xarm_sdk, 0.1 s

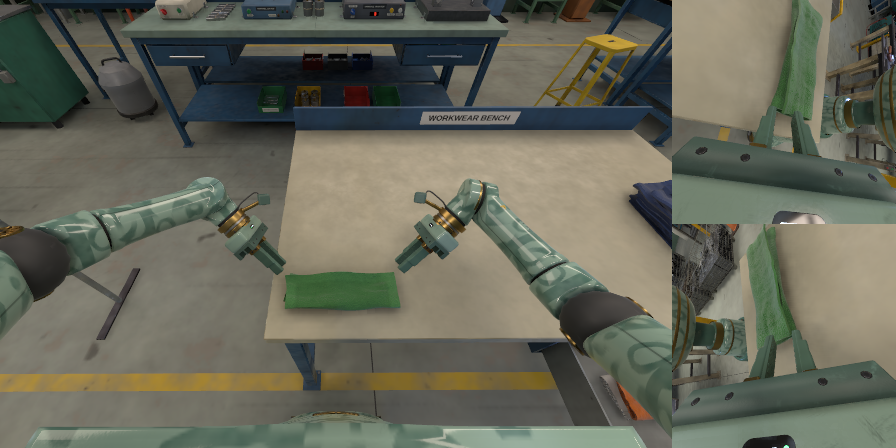R 444 -156 870, -37 67 -64, 87 0 -50, 24. L 441 133 867, -39 -65 -65, -86 1 51, 23. Base. Head 0 52. Camera 125 0 1418, 62 0 -78, 0 -100 0
right.set_servo_cartesian([443.6, -155.8, 870.3, -142.2, -35.5, 65.7])
right.set_gripper_position(183)
left.set_servo_cartesian([440.8, 133.5, 866.8, 142.1, -34.2, -66.8])
left.set_gripper_position(176)
base.move(0.0, 0.0, 0.0)
head.move(-0.1, 51.5)

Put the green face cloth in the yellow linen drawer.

right.set_servo_cartesian([443.0, -155.3, 871.1, -142.2, -35.5, 65.8])
left.set_servo_cartesian([440.5, 133.3, 866.9, 142.3, -34.2, -66.9])
left.set_gripper_position(189)
base.move(0.0, -0.1, 0.0)
